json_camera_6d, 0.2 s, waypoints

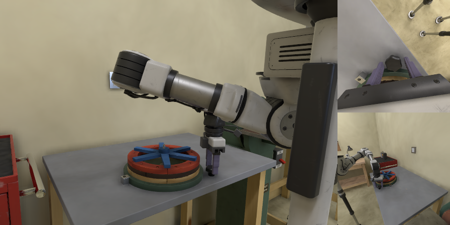R 159 201 821, -2 99 15, 15 15 -98, 56. Base. Camera 351, 3 -99 -15
{"arm": {"position": [0.159, 0.201, 0.821], "rotation": [0.988, 0.001, 0.156, 0.154, 0.154, -0.976], "gripper": 0.056}, "base": [0.000, 0.000, 0.000]}

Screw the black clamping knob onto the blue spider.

{"arm": {"position": [0.159, 0.201, 0.821], "rotation": [0.988, 0.001, 0.156, 0.154, 0.154, -0.976], "gripper": 0.016}, "base": [0.000, 0.000, 0.000]}
